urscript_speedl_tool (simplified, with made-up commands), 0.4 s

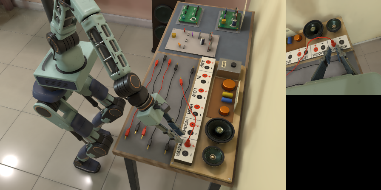R 86 869 522, 59 78 -20, -33 1 -94, 21. Base. Camera 1801, -4 77 64, 100 5 0

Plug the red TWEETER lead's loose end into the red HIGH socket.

speedl(in_tool([0.005, -0.092, -0.100, 0.04, -0.46, 0.46]), a=5)
rq_move(217)
set_base([0.000, 0.000, 0.000])
